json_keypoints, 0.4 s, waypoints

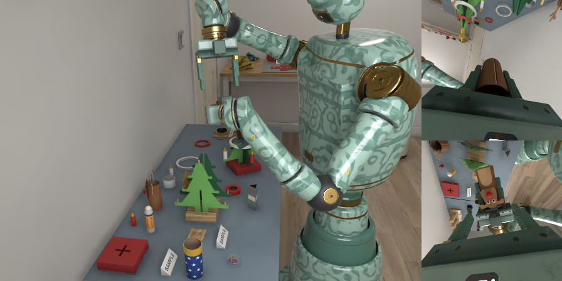R 465 34 1210, 0 28 -96, -100 0 0, 85. L 465 10 1118, 0 -95 -30, 100 0 -1, 45. Base. Camera 727 1014 1484, -21 -89 -40, -97 24 -4
{"right": {"points": [465.0, 0.1, 1325.5, 517.8, 34.1, 1210.5, 412.6, 34.3, 1210.4]}, "left": {"points": [465.0, 124.8, 1154.4, 497.3, 10.3, 1118.1, 431.8, 10.5, 1118.4]}, "base": [0.0, 0.0, 0.000]}

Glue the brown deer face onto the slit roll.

{"right": {"points": [464.5, 0.3, 1325.7, 517.3, 34.3, 1210.7, 412.1, 34.5, 1210.6]}, "left": {"points": [464.5, 124.9, 1154.7, 495.3, 10.4, 1118.4, 432.8, 10.6, 1118.7]}, "base": [-2.3, -4.1, -0.009]}
